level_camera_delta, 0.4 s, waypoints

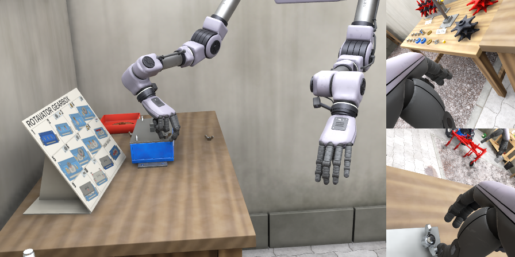R -114 447 1408, 0 100 0, 83 0 -56, 34, tips 15 25 124, 23 74 125, 5 74 125, -11 40 66, -27 37 60. L 320 439 1031, 0 100 0, 53 0 85, 96, tips 15 12 123, 26 -105 124, 5 -106 125, -16 -106 122, -40 -102 103. Base. Camera 1369, -2 29 96, 100 5 0

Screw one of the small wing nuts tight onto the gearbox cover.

R519502534500489500506t499494501i500499499m500499500r500500499l500500500 L501501501500500500500 B500500500
